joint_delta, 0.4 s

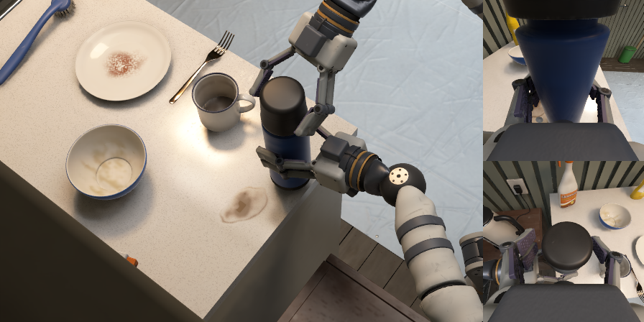R joints 147 40 92 87 -74 -68 16, 520 -101 253, 61 48 -63, 61 -79 0, 94. L joints 129 19 82 107 -148 -44 84, 523 -118 129, 74 -63 -26, -65 -76 0, 72. Torso joints 397. Camera 553 485 1204, 3 -47 -88, -99 11 -10

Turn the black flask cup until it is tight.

R395436597224742350005460 L501500500500501500500490
